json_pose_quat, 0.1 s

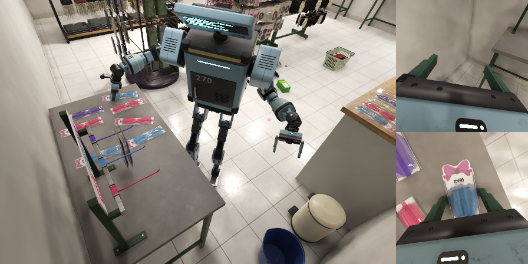R 115 -721 15, 20 -27 -94, -79 -61 1, 79. L 277 482 142, 96 -2 -28, -8 -98 -19, 110. Base. Camera 1065 229 996, -64 -19 -74, -34 94 5
{"right": {"position": [0.115, -0.721, 0.015], "rotation": [0.079, 0.884, -0.435, 0.154], "gripper": 0.079}, "left": {"position": [0.277, 0.482, 0.142], "rotation": [0.054, -0.794, 0.090, -0.599], "gripper": 0.110}, "base": [0.000, 0.000, 0.000]}

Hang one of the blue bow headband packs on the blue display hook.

{"right": {"gripper": 0.076}, "left": {"position": [0.277, 0.482, 0.141]}}
